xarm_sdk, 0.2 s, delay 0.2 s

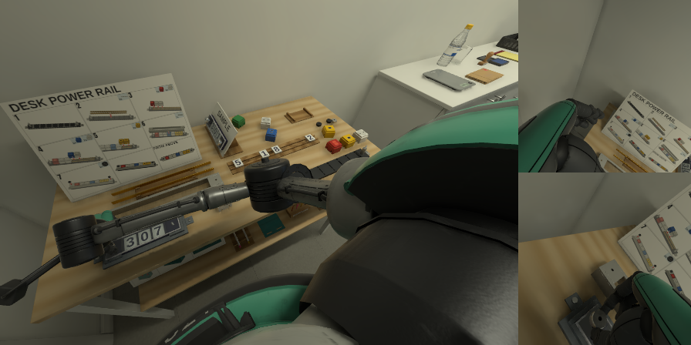R 421 171 38, 1 0 -100, 95 30 1, 8, tips 15 31 125, 15 64 125, 7 45 70, -10 42 62, -22 41 56. L 382 329 486, 34 -75 -57, -79 -55 25, 96, tips 15 12 123, 21 -106 124, 4 -106 125, -13 -107 122, -28 -104 102. Base. Head -34 49. Camera 83 -44 538, 51 -37 -78, -57 -82 2
right.set_servo_cartesian([421.2, 170.8, 38.5, 179.6, 0.3, 107.7])
right.set_gripper_position(74)
right.move_thumb(15.3, 30.9, 124.7)
right.move_index(15.1, 63.6, 125.0)
right.move_middle(6.8, 45.0, 69.9)
right.move_ring(-9.6, 41.5, 61.9)
right.move_little(-21.8, 40.9, 55.9)
left.set_servo_cartesian([382.1, 328.5, 485.7, 156.0, -51.3, -35.9])
left.set_gripper_position(850)
left.move_thumb(15.0, 12.0, 123.1)
left.move_index(21.1, -105.6, 124.2)
left.move_middle(4.0, -106.2, 125.3)
left.move_ring(-12.6, -106.9, 121.5)
left.move_little(-28.1, -104.4, 102.2)
base.move(0.0, 0.0, 0.0)
head.move(-34.5, 48.9)

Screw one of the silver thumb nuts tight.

right.set_servo_cartesian([421.2, 171.2, 39.0, 179.6, 0.3, 107.7])
right.set_gripper_position(138)
right.move_thumb(9.1, 26.9, 124.5)
right.move_index(21.9, 68.4, 125.1)
right.move_middle(6.8, 45.0, 69.0)
right.move_ring(-9.6, 41.5, 61.2)
right.move_little(-21.6, 40.9, 56.0)
left.set_servo_cartesian([382.0, 328.5, 485.7, 156.0, -51.3, -35.9])
base.move(0.0, 0.1, 0.0)
